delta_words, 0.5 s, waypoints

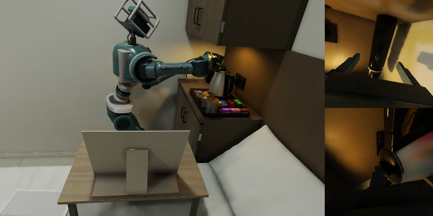R 457 346 1386, 74 39 55, -31 92 -24, 0. L 373 458 1709, 96 0 27, -27 -1 96, 104. Base. Camera 1494, 3 45 89, 100 -7 0

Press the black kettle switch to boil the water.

R right 10 up 10 near 50 tipnear 1 tipleft 1 open 1 L right 1 down 1 tipaway 0 B500500500
